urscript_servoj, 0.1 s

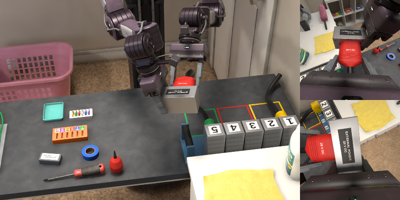R joints 47 -11 -3 68 42 -105 89, 666 -104 261, 18 31 -93, 88 -48 2, 56. L joints 20 -3 -26 103 -9 -72 3, 609 -27 279, 70 -31 -65, -52 -84 -16, 71. Torso joints 740. Camera 1694 -365 1191, -74 15 -65, 23 97 -4
servoj([0.8223, -0.2006, -0.0542, 1.1812, 0.7314, -1.8361, 1.5468]) # right
rq_move(126) # right
servoj([0.3464, -0.0436, -0.4624, 1.8018, -0.1528, -1.2583, 0.0461]) # left
rq_move(91) # left
set_torso([0.740])

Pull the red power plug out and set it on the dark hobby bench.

servoj([0.8335, -0.1901, -0.0427, 1.1716, 0.7352, -1.8097, 1.5541]) # right
rq_move(151) # right
servoj([0.3229, -0.0649, -0.4277, 1.8373, -0.1998, -1.3084, 0.0180]) # left
rq_move(117) # left
